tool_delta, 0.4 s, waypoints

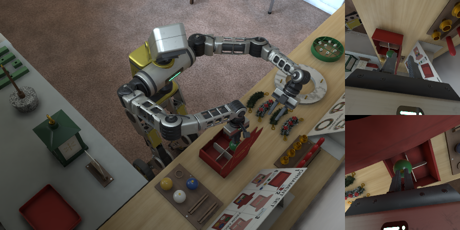R 282 1298 699, 11 98 -17, -82 -1 -57, 10. L 456 1232 795, -41 82 -40, 71 0 -71, 30. Base. Camera 2299, -1 84 54, 100 1 0

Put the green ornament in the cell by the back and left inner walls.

R504485511501501500497 L499500500500500500500
